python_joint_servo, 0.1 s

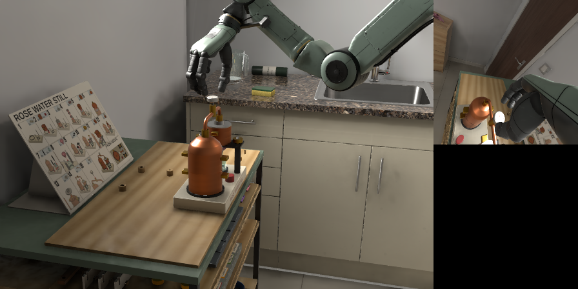R joints 23 36 88 39 -108 -57, 672 -114 1176, 1 2 -100, 62 78 2, 45, tips 19 24 149, 31 88 150, 8 89 150, -13 48 80. Torso joints 838. Base. Camera 319 1228 1504, 23 -91 -33, -97 -25 1
arm.servo_j([0.407, 0.629, 1.527, 0.682, -1.880, -0.994])
arm.gripper.move(0.045)
arm.move_thumb(0.019, 0.024, 0.149)
arm.move_index(0.031, 0.088, 0.150)
arm.move_middle(0.008, 0.089, 0.150)
arm.move_ring(-0.013, 0.048, 0.080)
torso.move(0.838)
base.move(0.000, 0.000, 0.000)

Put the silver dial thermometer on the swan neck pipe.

arm.servo_j([0.373, 0.636, 1.634, 0.646, -1.913, -0.834])
arm.gripper.move(0.064)
arm.move_thumb(0.019, 0.013, 0.149)
arm.move_index(0.031, 0.099, 0.150)
arm.move_middle(0.008, 0.099, 0.150)
